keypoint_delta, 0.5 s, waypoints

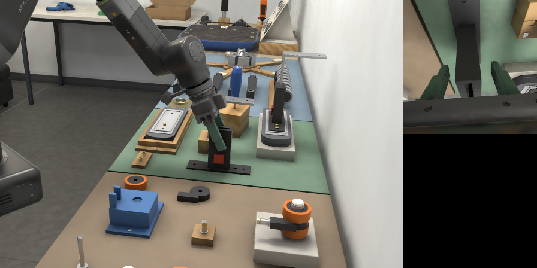R 65 428 962, 43 90 -7, 15 1 99, 62. Base. Camera 1267, 1 40 92, 100 -3 0

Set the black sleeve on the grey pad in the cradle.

R502508500506500540494500460 B500500500
